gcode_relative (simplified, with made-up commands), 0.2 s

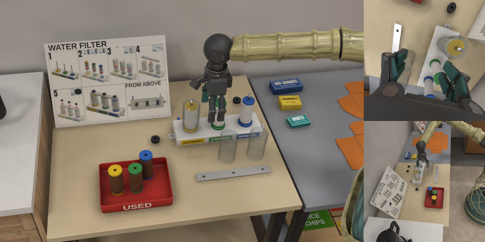R 696 -458 183, 0 0 -100, 75 -66 0, 83. Camera 135 426 1132, 44 -57 -70, -78 -63 2

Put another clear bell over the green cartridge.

G91 G1 X-36.3 Y1.3 Z-19.7
